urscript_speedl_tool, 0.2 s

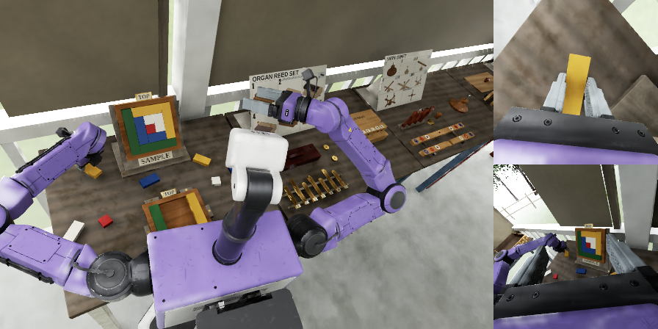R 144 534 640, -88 26 39, 45 24 86, 94. L -365 943 626, -29 94 17, 51 -1 86, 32. Base. Camera 1003, 18 78 60, 98 -22 0

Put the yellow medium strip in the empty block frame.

speedl(in_tool([0.000, 0.000, 0.000, 0.00, 0.00, 0.00]), a=5) # right
rq_move(0) # right
speedl(in_tool([-0.138, 0.025, -0.098, -0.32, -0.01, 1.03]), a=5) # left
rq_move(194) # left
set_base([0.000, 0.000, 0.00])
